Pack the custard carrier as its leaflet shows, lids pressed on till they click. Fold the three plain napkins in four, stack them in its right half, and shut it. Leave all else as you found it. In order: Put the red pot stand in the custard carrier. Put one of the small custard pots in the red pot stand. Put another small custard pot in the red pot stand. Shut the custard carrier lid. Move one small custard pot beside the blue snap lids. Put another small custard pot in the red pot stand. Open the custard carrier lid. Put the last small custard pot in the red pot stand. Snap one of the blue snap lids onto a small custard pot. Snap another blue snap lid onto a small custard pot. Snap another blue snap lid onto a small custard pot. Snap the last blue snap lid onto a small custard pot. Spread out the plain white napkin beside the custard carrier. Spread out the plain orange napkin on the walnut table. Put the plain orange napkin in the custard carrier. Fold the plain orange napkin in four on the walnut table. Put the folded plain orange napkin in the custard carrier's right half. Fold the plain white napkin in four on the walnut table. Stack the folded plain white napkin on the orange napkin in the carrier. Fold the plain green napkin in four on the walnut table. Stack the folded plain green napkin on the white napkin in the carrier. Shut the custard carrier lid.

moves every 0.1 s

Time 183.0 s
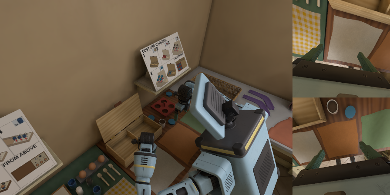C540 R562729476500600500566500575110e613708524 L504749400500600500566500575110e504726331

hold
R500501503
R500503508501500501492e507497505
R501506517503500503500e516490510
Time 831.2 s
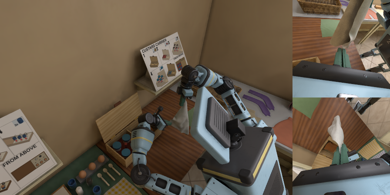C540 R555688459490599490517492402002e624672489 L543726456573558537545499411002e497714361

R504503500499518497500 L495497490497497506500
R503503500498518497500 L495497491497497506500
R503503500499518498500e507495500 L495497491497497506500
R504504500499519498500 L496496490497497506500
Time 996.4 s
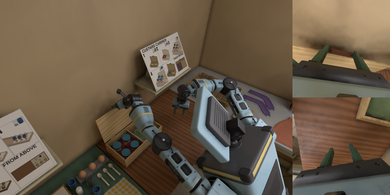C540 R561740491496600501404496527048e640684503 L452711487440562551564500576076e522696394

hold
L500500500500500500497
hold
L500500500500500500497
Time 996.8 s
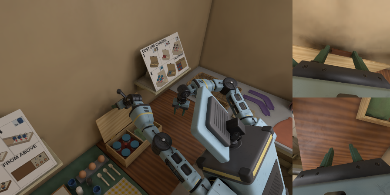C540 R561740491496600501404496527048e640684503 L452711487440562551564500576068e522696394

hold
L500500501500500500497
hold
L500500500500500500497
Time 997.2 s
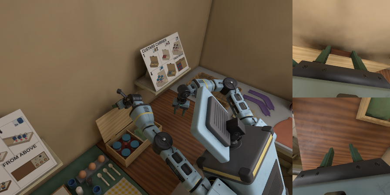C540 R561740491496600501404496527048e640684503 L452711487440562551564500576062e523696395

hold
L500500499500500500497
hold
L500500500500500500497
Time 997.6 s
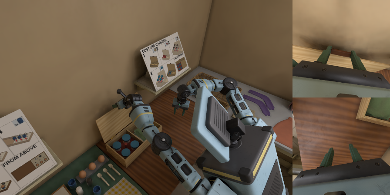C540 R561740491496600501404496527048e640684503 L452711487440562551565500576060e522696394

hold
hold
hold
L501499499
L503499498501500501500
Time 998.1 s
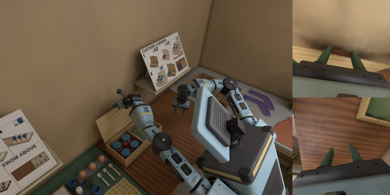C540 R561740491496600501404496527048e640684503 L452711487440562551565500576060e522696394

L505498496
L507497494
R500500500 L508497492
L510497491501500500500
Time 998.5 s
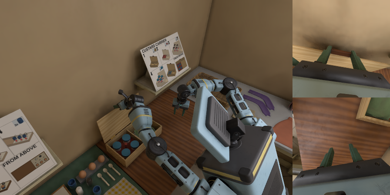C540 R561740491496600501404496527048e640684503 L455711485439561551565500576060e514695386

L512497489e485495480
L514498488501500501500e486492479
L514498488e488495480
L514499488e490498483
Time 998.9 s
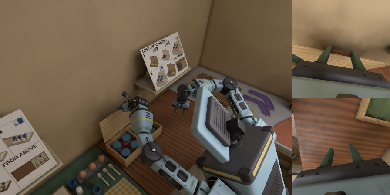C540 R561740491496600501404496527048e640684503 L461710480439559552565501576060e508693377

L514500488e492496484
L514501487501499500500e492496484
L514501488e493498485
L514502488501500500500
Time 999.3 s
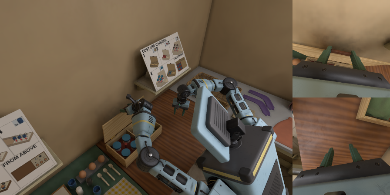C540 R561740491496600501404496527048e640684503 L467710474438558553565500576060e505692369

L514503488
L514504488500500500500
L514504488501499500500
L513505489501499500500
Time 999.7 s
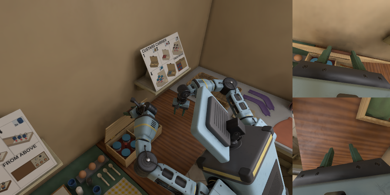C540 R561740491496600501404496527048e640684503 L473712469437557553565500576060e502692364

L512505490
L510505491500500500500
L508505493
L507504494501500500500
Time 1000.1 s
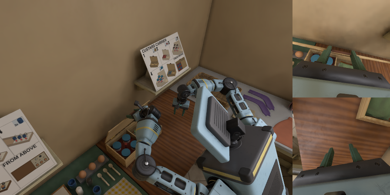C540 R561740491496600501404496527048e640684503 L478713465437556553565500576060e500693360

L505503496
L503502498500500500500
L502502499
hold
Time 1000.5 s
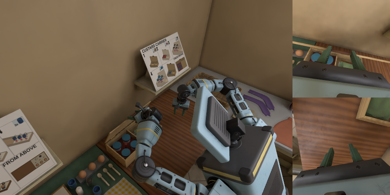C540 R561740491496600501404496527048e639684503 L479714464437556554565500576060e500693359

hold
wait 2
L501501500
L502502499
L504503498
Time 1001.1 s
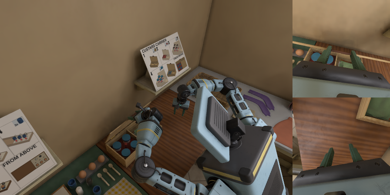C540 R561740491496600501404496527048e639684503 L480715463437556554565500576060e500693359

L506505496e499499496
L507506495e499498495
L508507494
L510508493501500500500
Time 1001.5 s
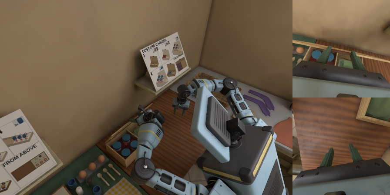C540 R561740491496600501404496527048e640684503 L484717460437555554565500576060e499693357

L511510492
L511511492
L510511492500500501500
L510511493
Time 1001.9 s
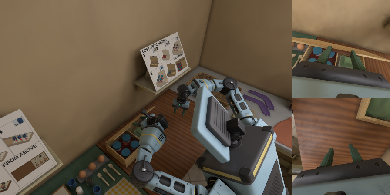C540 R561740491496600501404496527048e640684503 L488721457436554554565500576060e498695354

L510512493501500500500
L510513493
L509513494500500501500e498503496
L509513494e499502498
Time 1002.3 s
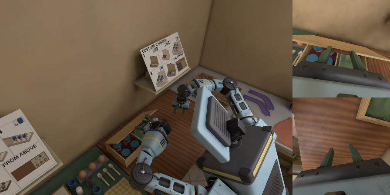C540 R561740491496600501404496527048e640684503 L492727453435553555564500576060e497697352

L509514494e498504497
L508514495501500501500e498506498
L508515495
L507516495
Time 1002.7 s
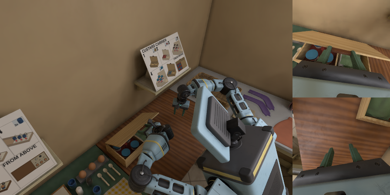C540 R561740491496600501404496527048e639684503 L496733449435552555564499577060e496699351

L507515496
L506515496500501501500
L506516496
L506516497501500501500
